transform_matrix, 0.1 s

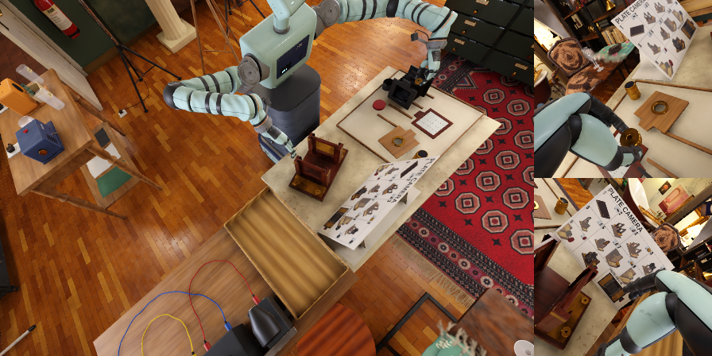R 458 -341 292, 0 0 -100, 98 17 0, 81, tips 13 -10 103, 18 89 104, 3 90 105. L 583 284 201, -14 -26 -96, -88 47 0, 10, tips 13 -24 104, 13 -55 105, 5 -38 53. Base. Camera 867 -563 1037, -43 12 -89, 63 75 -20
right matrix: -0.174 0.985 0.000 0.458 0.985 0.174 -0.003 -0.341 -0.003 -0.001 -1.000 0.292; gripper: 0.081; thumb: 0.013 -0.010 0.103; index: 0.018 0.089 0.104; middle: 0.003 0.090 0.105
left matrix: -0.449 -0.882 -0.143 0.583 -0.844 0.471 -0.258 0.284 0.295 0.005 -0.956 0.201; gripper: 0.010; thumb: 0.013 -0.024 0.104; index: 0.013 -0.055 0.105; middle: 0.005 -0.038 0.053
base: 0.000 0.000 0.000

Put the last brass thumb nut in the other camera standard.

right matrix: -0.173 0.985 0.001 0.459 0.985 0.173 -0.003 -0.340 -0.003 0.000 -1.000 0.292
left matrix: -0.403 -0.906 -0.130 0.562 -0.863 0.424 -0.274 0.231 0.303 0.002 -0.953 0.201; gripper: 0.000; thumb: 0.014 -0.037 0.100; index: 0.015 -0.042 0.101; middle: 0.005 -0.038 0.052
